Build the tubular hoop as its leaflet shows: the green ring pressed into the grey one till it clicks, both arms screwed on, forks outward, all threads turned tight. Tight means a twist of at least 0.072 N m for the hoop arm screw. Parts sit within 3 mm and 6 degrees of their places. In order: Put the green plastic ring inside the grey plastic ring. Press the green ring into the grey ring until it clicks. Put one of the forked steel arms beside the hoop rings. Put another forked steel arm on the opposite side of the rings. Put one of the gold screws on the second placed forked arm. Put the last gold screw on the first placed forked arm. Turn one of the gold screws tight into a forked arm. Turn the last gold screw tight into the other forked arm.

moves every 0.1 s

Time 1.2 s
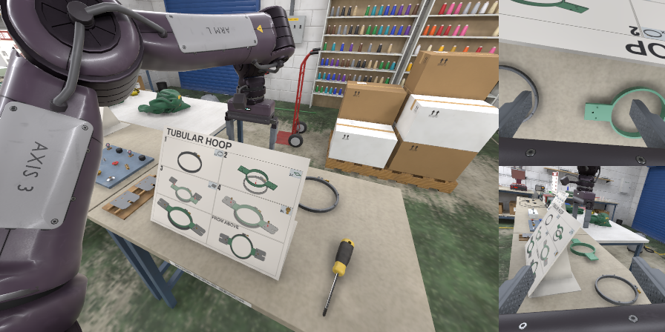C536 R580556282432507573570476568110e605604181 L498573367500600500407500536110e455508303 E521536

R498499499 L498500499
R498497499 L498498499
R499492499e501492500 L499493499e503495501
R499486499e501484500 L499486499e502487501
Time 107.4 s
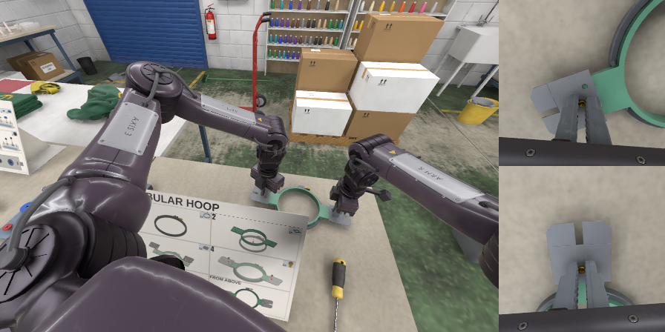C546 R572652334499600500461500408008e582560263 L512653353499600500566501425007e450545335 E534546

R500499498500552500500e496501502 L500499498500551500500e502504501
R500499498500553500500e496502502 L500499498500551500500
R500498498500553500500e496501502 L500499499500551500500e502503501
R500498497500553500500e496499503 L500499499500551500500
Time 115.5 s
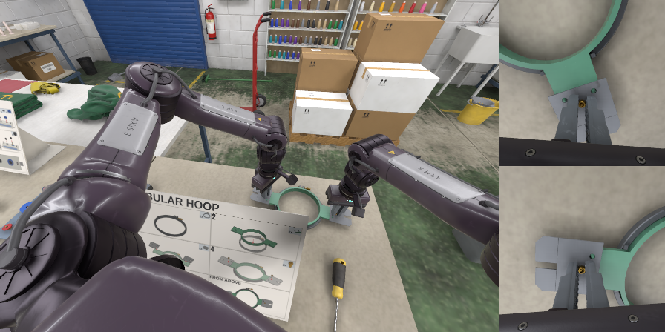C546 R572653334500600500401500512008e582560263 L512652353500600500431500427013e450545335 E534546

hold
hold
hold
R500498498 L500499499
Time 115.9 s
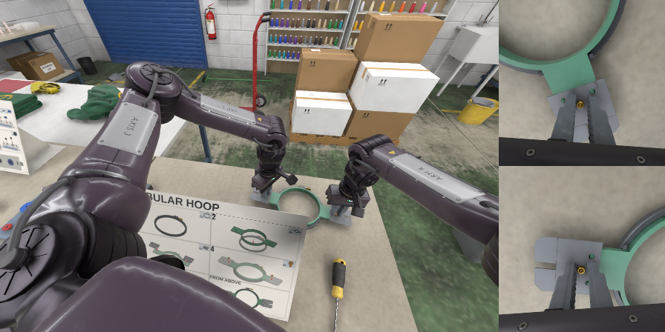C546 R572653334500600500401499512013e582560263 L512653353500600500431500427012e450545335 E534546

R500496497 L500496499
R500494497500497500500 L500493498500496500500
R500495498500479500500 L500495498500477500500
R500498498500461500500e493490505 L500498499500457500500
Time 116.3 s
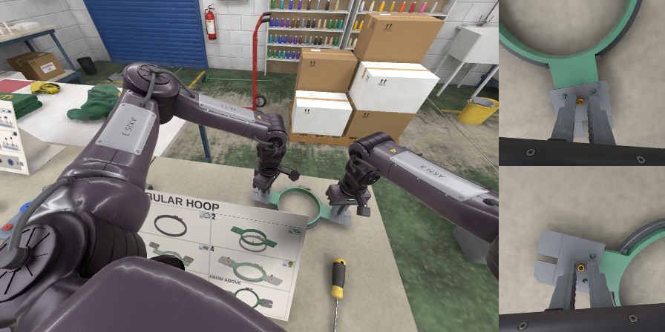C546 R572651334499600500401499489013e582558263 L512651353500600500452500413012e449545335 E534546

R500499498500453499500 L500499499500449500500
R500499498501452500500 L499499498500448500500
R501499498501452500500 L500499498500447500500
R502499497500452500500 L501500498500447500500e500509501
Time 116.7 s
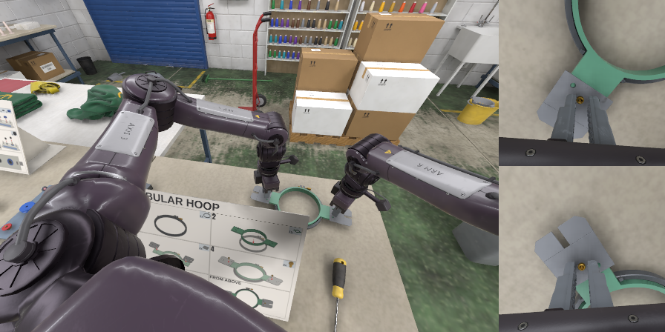C546 R572651334500600501434500425013e582553264 L512651353500600500530500405012e447550336 E534546

R500499497500451500500 L500499499500447500500
R500499499501451500500 L500499499500446500500
R499499498500452500500e494499503 L499500498500447500500
R500499498500452499500e496502503 L500499499500447500500
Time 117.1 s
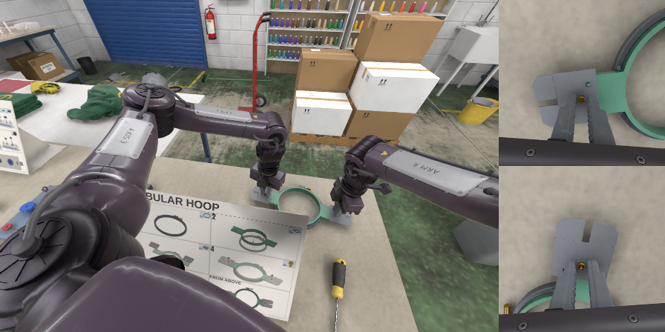C547 R572651334500600500503500400013e580549264 L512651353500600500590500457012e446554336 E534546

R501500498501452500500e498503501 L501499499500447500500
R501500498500452500500e497503502 L501499498500447500500e506499500
R500499498500452500500e498504502 L500499497500447501500
R500498498501452500500e497502501 L500497499501447500500e504499500
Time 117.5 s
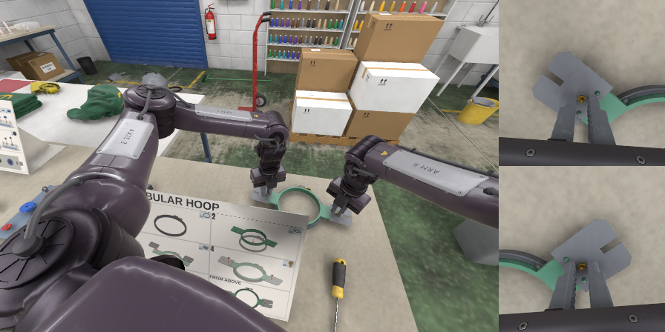C546 R572650334499600500570501429013e580549264 L513651353500600500593500537012e446555336 E534546

R500499497500451500500e497502502 L499500498500447500500e504500500
R500499498500451500500e497505502 L500499499500447500500
R500500498500452500500 L500499499500447500500e503501500
R501499498501452500500e498502501 L500499499500447500500
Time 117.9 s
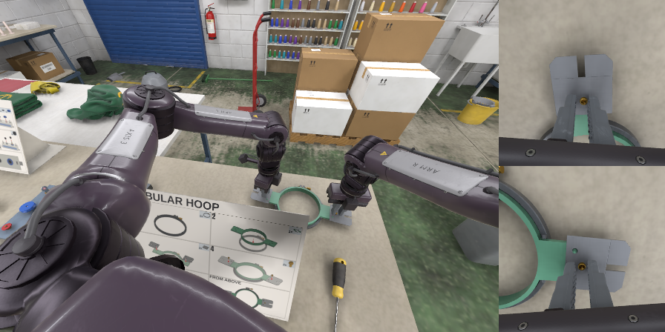C547 R572651333500600500600500496013e580548264 L512651353500600500536500593012e445555335 E534546

R500499498501451500500e498505501 L501498499500447500500e505498499
R500500497500452500500e496504502 L499500497500447500500e504499500
R500499499500452500500e496503503 L500499498500447500500
R500499499500451500500e497503503 L500499499500447500500e505501501
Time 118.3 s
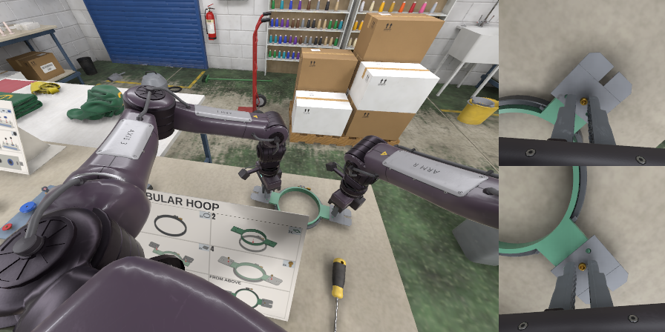C546 R572651334500600500576500565013e580549264 L512651353500600500456500590012e445556336 E534546

R500499498500451500500e498503502 L500499499500447500500
R500499498500452500500e498503502 L500499498500447500500e503505501
R500499498501452500500 L499499498500447500500
R500499498501455500500 L501498499500450499500
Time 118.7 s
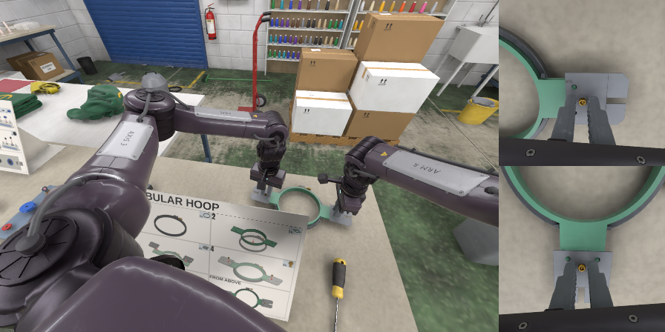C546 R572651334500600501511499599013e580548264 L512651353500600500405500530012e445557335 E534546

R500499497500472500500 L500500498500469500500
R500499498
R500499498500499500500
L500499499
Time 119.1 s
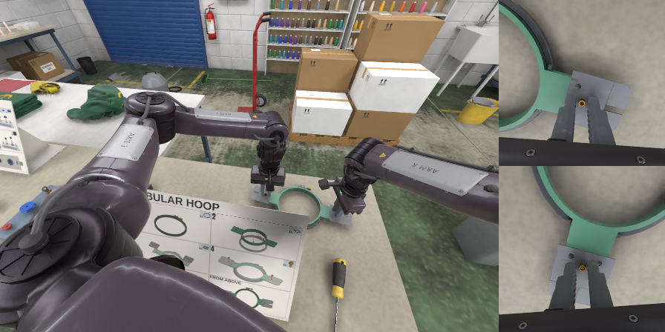C546 R572651333500600500495500600013e579546265 L513651353500600500401500513012e445559335 E534546

R501500498
R501503499 L500502499
R500506499 L500506500
R500505499 L500505500
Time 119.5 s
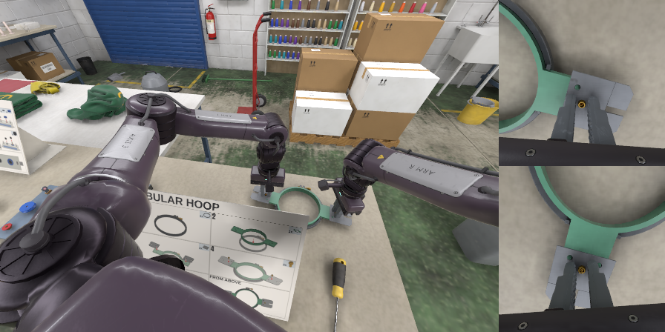C546 R572652334500600500495500600013e578547265 L512652353500600500401500513012e445559336 E534546

hold
hold
R501501498500500500487 L500500498500500500487
hold
hold
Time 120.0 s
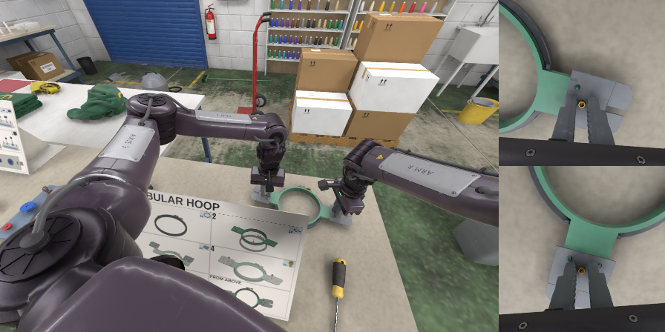C546 R572652334500600500495500600008e578547265 L513653354500600500401500513008e445559336 E534546

L500500499
hold
hold
R500501498500504500500 L500500499500503500500
R500501498500523500500 L500500499500521500500e505495501
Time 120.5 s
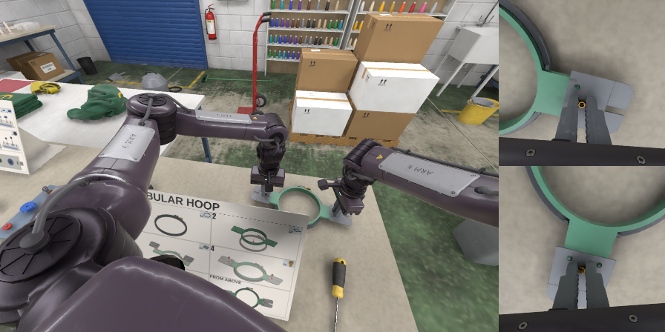C546 R572652334500600500502500600008e578547266 L513652354500600500402500519007e445559336 E534546

R500501498500543500500 L500500499500540500500
R500501498500551500500 L500500499500548500500
R500501498500553500500 L500500499500549500500e506492501
R500501498500554500500 L500500499500549500500
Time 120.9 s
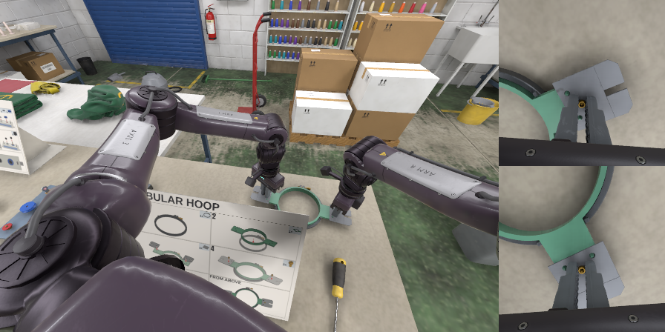C546 R572652334500600500572500570008e580553265 L512653354500600500439500579007e446556336 E534546

R501501498500553500500 L500500499500549500500
R501501498500553500500 L500500499500549500500
R500501498500553500500 L500500499500549500500e508491500
R500501498500553500500 L500500499500549500500
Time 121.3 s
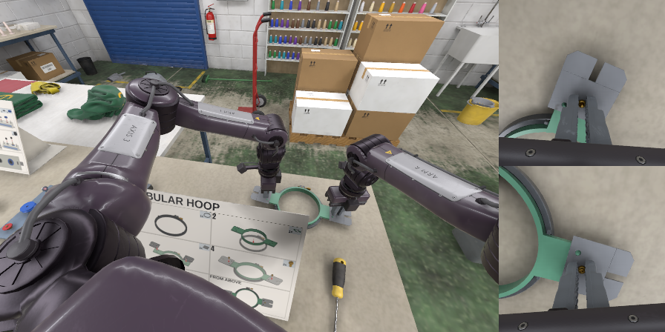C546 R572652334500600500600500496008e581558264 L512653354500600500510500599007e448552336 E534546

R500501497500554500500e498508500 L500500499500549500500
R501501497500553500500e498503500 L501500498500549500500
R501501498500553500500e496501502 L500500498500549500500
R501501498500553500500e496502502 L500500498500549500500
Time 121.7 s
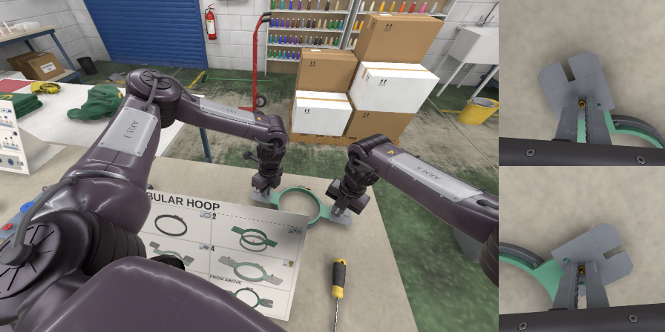C546 R572653334500600500566500425008e582560264 L513653354500600500576500565007e449548336 E534546

R500501498500553500500e496505501 L500500498500549500500
R500501498500553500500e496503502 L500500499500549500500e506496500
R500501498500553500500e495501503 L500500499500549500500
R500501498500553500500e496503501 L500500498500549500500e504500500
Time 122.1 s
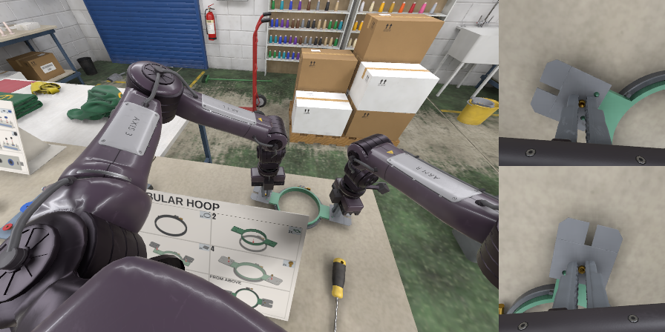C546 R572653334500600500491500400008e582560264 L512653354500600500600500495007e451545336 E534546

R501501498500554500500e496503502 L500500498500549500500e502502500
R501501498500554500500e496501502 L501500498500549500500e502505501
R501501498500553500500e496502501 L501500499500549500500
R501501497500553500500e496503502 L501500499500549500500e504498499
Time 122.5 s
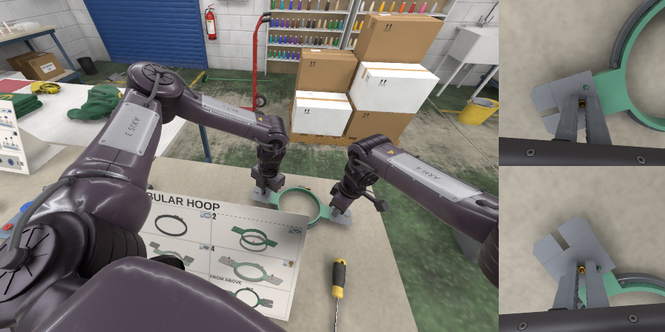C546 R572652334500600500421500438008e582560264 L513653354500600500569500428008e451545336 E534546

R501501497500553500500e496504501 L500500499500549500500e502501499
R501501498500554500500e496502502 L500500498500549500500e502503501
R500501498500550500500 L500500498500546500500e501505501
R501501498500531500500 L501500499500528500500
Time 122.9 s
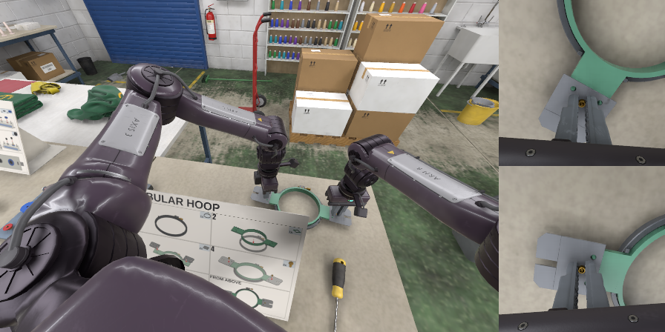C546 R572653334500600500400500508008e582561264 L512653354500600500508500400007e451546336 E534546

L501500499500509500500
hold
hold
R500499498
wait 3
R500499498500500500510 L500500499500500500510
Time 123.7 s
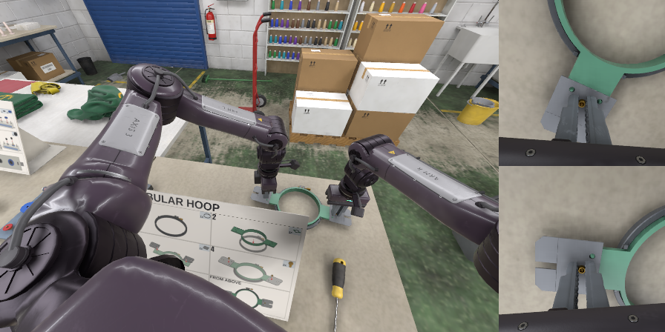C546 R572653334500600500401500512008e582561264 L512653354500600500504500400007e451546336 E534546

R500499498500500500505 L500500499500500500505
hold
hold
hold
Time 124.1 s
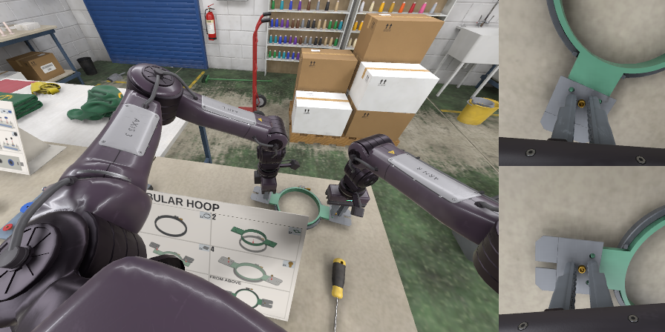C546 R572653334500600500401500512013e581561264 L512653353500600500504500400012e451546336 E534546

hold
R500499498 L500499499
R500496498 L500495499
R500495497 L500493499
hold
R500498497
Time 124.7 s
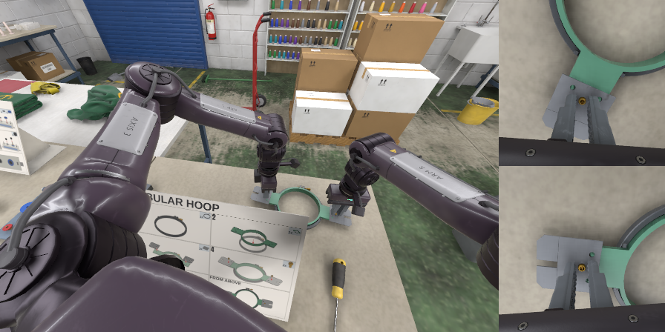C546 R572652334500600500401500512013e582561263 L512652353500600500504500400012e450545335 E534546

hold
hold
R501493498502500500540e503491499 L501492499503500498540
R502485496505500499540e515483493 L501484499505501497540
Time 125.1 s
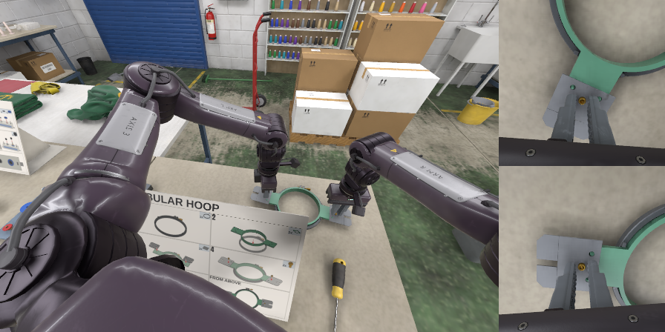C547 R572651334500600501401500512013e583559262 L512650353501600501504501400012e449544335 E534546

R504478490509500498540e529482482 L499476497508501494540e496496498
R506474484512500498540e538484472 L499469495512501492540e470488494
R509469478513500498540 L497463493514501490540
R510466474513500498540 L496462493513500491540
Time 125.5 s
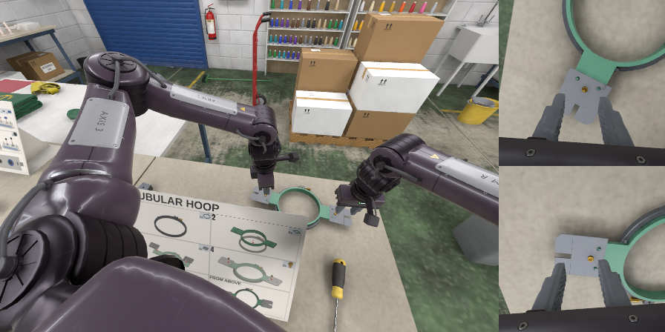C547 R575639328504598517401501512043e600550250 L512637352512598518503517402044e436539332 E534546

R511467472513500498537 L497465494513500491536
R511470472512500498500 L497470495514500491500
R510474475512500498500 L498478497514499492500
R509480478513500498500 L499487498513498493500
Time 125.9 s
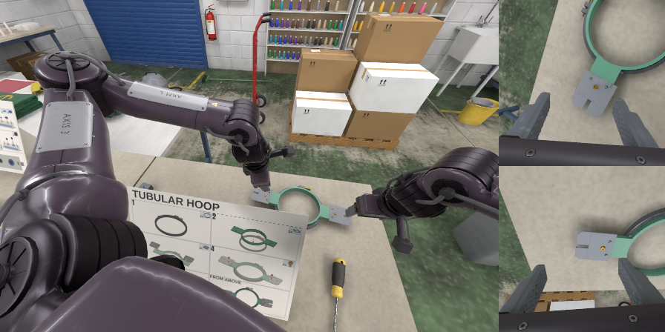C546 R580626317507593537401503513080e614546230 L511624351525589538508537407077e423539328 E534546

R507489484513500498500 L500494498508499495500
R505497490511500498500
R502500495507500498500
hold
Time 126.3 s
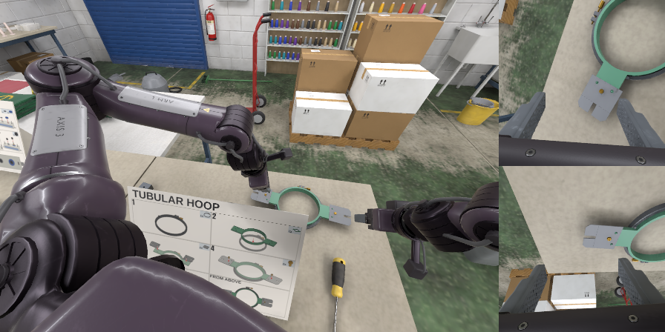C546 R582623313510585551401504513080e618548218 L511623351529585544510543410080e420540328 E534546

hold
hold
hold
hold
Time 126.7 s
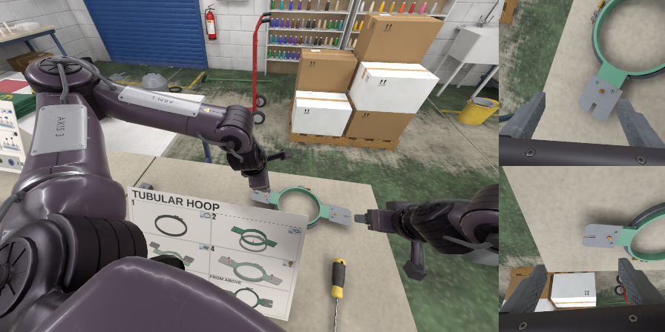C546 R582623312510585551401504513080e618548218 L511623351529585544510543410080e421540327 E534546

hold
hold
hold
hold
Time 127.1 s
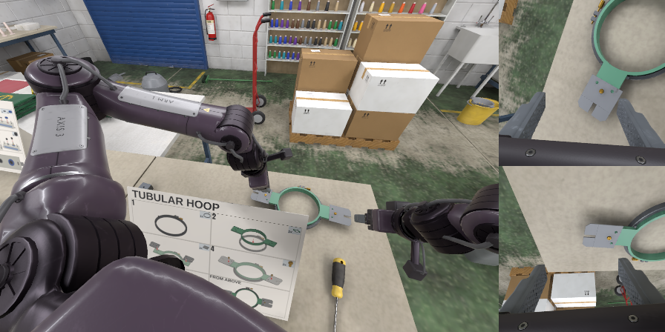C546 R582623312510585551401504513080e618548218 L511623351529585544510543410080e420540327 E534546

hold
hold
hold
hold
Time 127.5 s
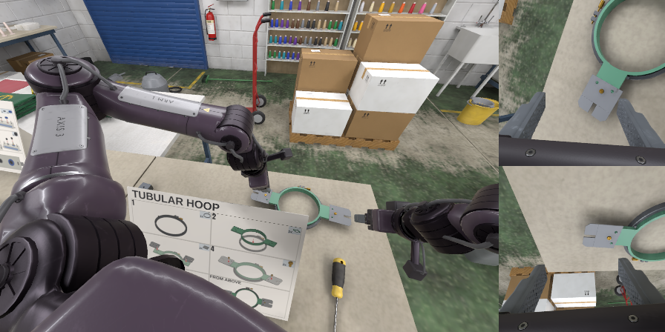C546 R582623312510585551401504513080e618548218 L511623351529585544510543410080e421540327 E534546

done
